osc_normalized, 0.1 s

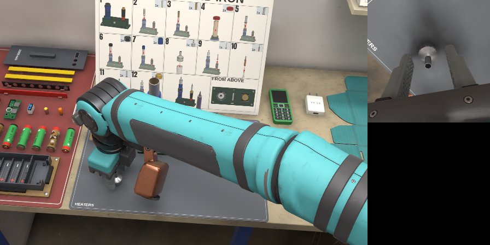R 752 160 29, 0 0 -100, 50 -86 0, 44. Camera 291 373 814, 49 -42 -77, -60 -80 5

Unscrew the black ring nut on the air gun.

[0.009, -0.018, 0.133, 0.000, 0.000, -0.036, 0.21]
